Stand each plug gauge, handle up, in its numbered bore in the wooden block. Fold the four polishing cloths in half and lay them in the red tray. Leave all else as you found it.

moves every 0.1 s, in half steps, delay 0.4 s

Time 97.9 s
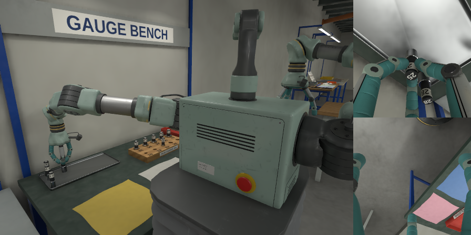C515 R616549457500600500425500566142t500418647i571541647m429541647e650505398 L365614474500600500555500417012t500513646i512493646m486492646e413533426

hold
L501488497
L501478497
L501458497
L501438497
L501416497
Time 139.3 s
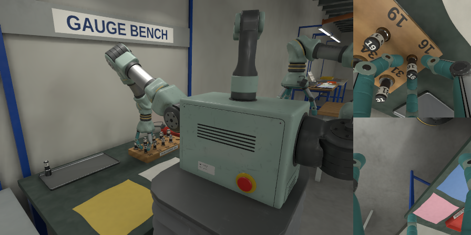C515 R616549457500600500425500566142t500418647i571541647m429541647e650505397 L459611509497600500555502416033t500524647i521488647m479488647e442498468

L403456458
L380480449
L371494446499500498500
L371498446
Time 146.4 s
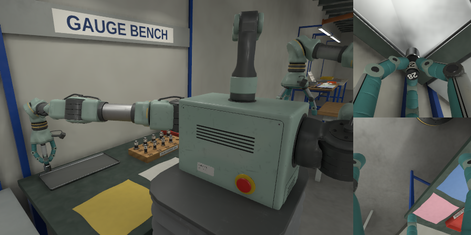C515 R616549457500600500425500566142t500418647i571541647m429541647e650505397 L351607466500600500555500416013t500515646i512494647m487493647e413543432

L580458545e502450453
L603482559
L617492564
L622496568
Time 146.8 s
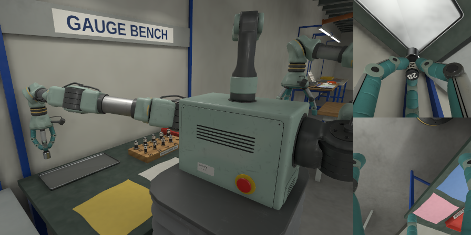C515 R616549457500600500425500566142t500418647i571541647m429541647e650505397 L353593467500600500555500416013t500514646i512493646m487493647e413534431

L623496570
L624496572
L623496570
L623496570e511472538
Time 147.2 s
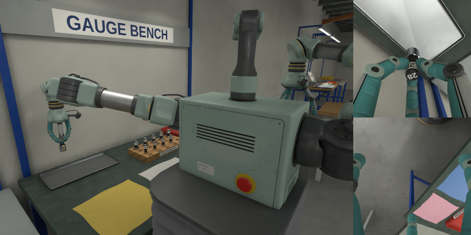C515 R616549457500600500425500566142t500418647i571541647m429541647e650505398 L367588476500600500555500416013t500514646i512493646m487493647e414525423

L623496570e512476547
L621498571e513480556
L621496571e515480562
L621496571e517482570
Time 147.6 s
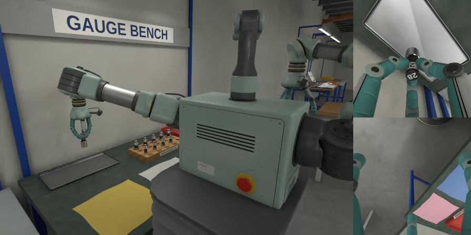C515 R616549457500600500425500566142t500418647i571541647m429541647e650505398 L389588489499600500555500416013t500514646i512493646m487493647e416518424

L623496570e520486573
L623496570e523490578
L623496570e526496583
L620496569e528500587
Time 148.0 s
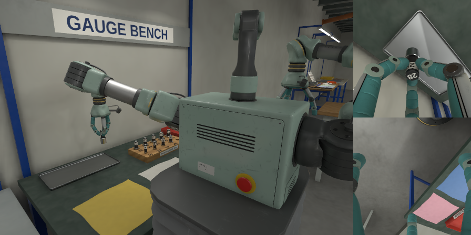C515 R616549457500600500425500566142t500418647i571541647m429541647e650505398 L408588501500600500555500416013t500514646i512493646m487493647e418514432

L620496569e531508590
L620496569e533514593
L623496570e537522596
L623496570e539534599
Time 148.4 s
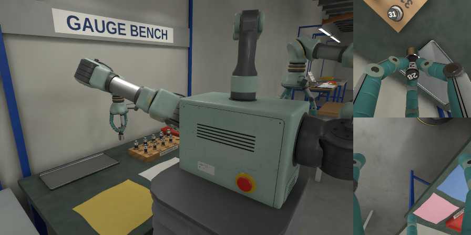C515 R616549457500600500425500566142t500418647i571541647m429541647e650505397 L425588512500600500555500416013t500514646i512493646m487493647e421512443

L623496570e544538600
L616496567e548542598
L612496565
L600496557
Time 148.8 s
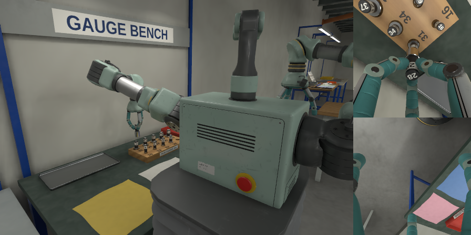C515 R616549457500600500425500566142t500418647i571541647m429541647e650505397 L447588525500600500555500416013t500514646i512493646m487493647e426513457

L583496546
L567496537
L557496532
L557494532e552488547
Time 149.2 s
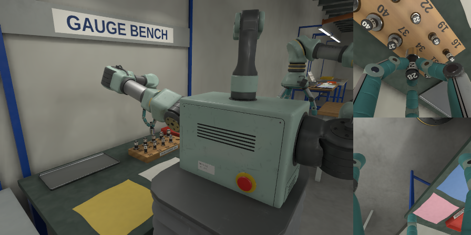C515 R616549457500600500425500566142t500418647i571541647m429541647e650505397 L466588537500600500555500416013t500514646i512493646m487493647e434518472

L569494539e573452550
L582492544
L593494551
L600496554
